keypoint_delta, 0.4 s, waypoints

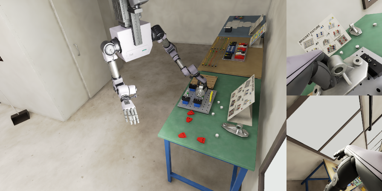R -160 747 749, 9 84 -54, 36 -53 -77, 96, tips 15 -12 123, 26 105 124, 5 106 125, -16 106 122, -40 102 103. L 456 1018 1381, 0 100 0, -87 0 50, 12, tips 16 -33 124, 22 -60 125, 5 -59 126, -12 -43 55, -28 -40 51. Base. Camera 1152, -8 60 80, 99 13 0

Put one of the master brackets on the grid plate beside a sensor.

R501500500 L496509492521500509500499519t504465482i498520491m500521489r500501501l500500500
